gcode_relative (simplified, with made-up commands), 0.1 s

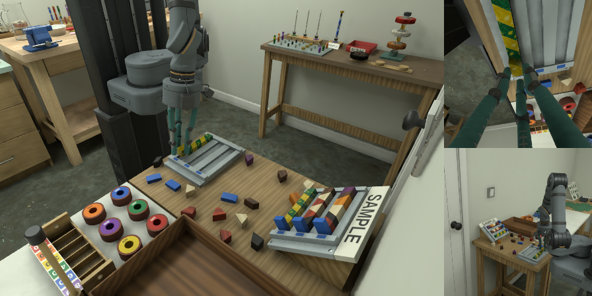R 312 -110 53, 2 -20 -98, 86 50 -9, 26. Base. Camera 829 -522 531, -52 61 -59, 76 64 -1

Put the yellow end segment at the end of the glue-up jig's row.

G91 G1 X0.2 Y0.2 Z-4.1 A0.0 B0.0 C0.0 S21.6
